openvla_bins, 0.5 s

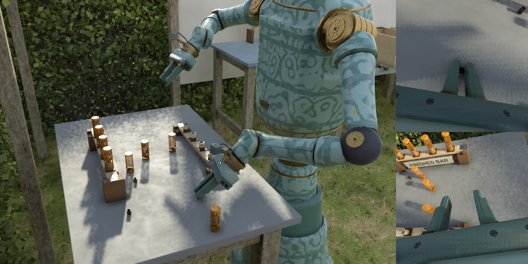R -120 -202 1423, -65 76 -8, -52 -36 78, 38. L 5 175 1102, -71 68 18, -18 -43 88, 11. Base. Camera 661, 0 -90 -44

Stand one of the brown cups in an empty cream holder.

128 128 128 128 128 128 89 131 96 127 128 134 131 19 128 128 128
